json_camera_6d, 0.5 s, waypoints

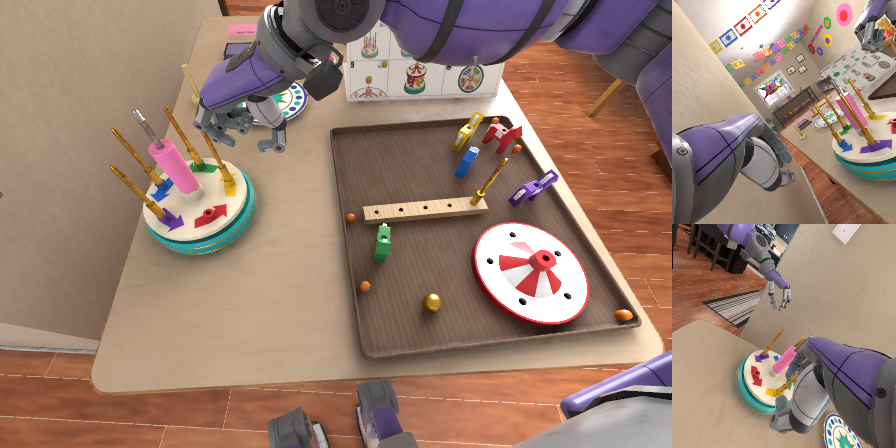R -120 -104 374, -10 48 87, -99 -13 -4, 17, tips 17 25 106, 17 69 108, 6 44 74, -10 40 66. L -472 -27 361, 10 2 100, -17 99 0, 10, tips 15 -34 125, 21 -60 126, 4 -59 125, -12 -60 122. Base. Head -18 59. Camera 1206, 0 -51 -86
{"right": {"position": [-0.120, -0.104, 0.374], "rotation": [-0.095, 0.867, -0.489, -0.991, -0.131, -0.040], "gripper": 0.017, "thumb": [0.017, 0.025, 0.106], "index": [0.017, 0.069, 0.108], "middle": [0.006, 0.044, 0.074], "ring": [-0.010, 0.040, 0.066]}, "left": {"position": [-0.472, -0.027, 0.361], "rotation": [0.981, 0.166, -0.099, -0.167, 0.986, -0.004], "gripper": 0.010, "thumb": [0.015, -0.034, 0.125], "index": [0.021, -0.060, 0.126], "middle": [0.004, -0.059, 0.125], "ring": [-0.012, -0.060, 0.122]}, "base": [0.000, 0.000, 0.000], "head": [-0.318, 1.036]}

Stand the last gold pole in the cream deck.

{"right": {"position": [0.079, -0.110, 0.405], "rotation": [-0.107, 0.859, -0.500, -0.990, -0.140, -0.029], "gripper": 0.017, "thumb": [0.017, 0.025, 0.106], "index": [0.017, 0.069, 0.108], "middle": [0.006, 0.044, 0.075], "ring": [-0.010, 0.040, 0.065]}, "left": {"position": [-0.472, -0.027, 0.361], "rotation": [0.981, 0.166, -0.098, -0.167, 0.986, -0.005], "gripper": 0.010, "thumb": [0.015, -0.034, 0.124], "index": [0.021, -0.060, 0.126], "middle": [0.004, -0.060, 0.125], "ring": [-0.012, -0.061, 0.122]}, "base": [0.000, 0.000, 0.000], "head": [-0.318, 1.036]}
